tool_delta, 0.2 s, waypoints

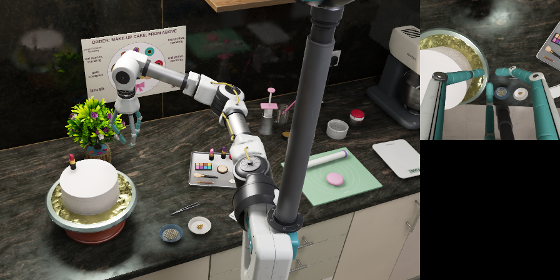R -234 1166 1445, 0 100 0, 100 0 -8, 26, tips 0 -19 199, 17 9 199, -17 9 199. Base. Camera 2395, 3 62 78, 100 -5 0

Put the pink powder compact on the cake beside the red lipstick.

R527555526500500496501t500500500i500500500m500500500 B500500500
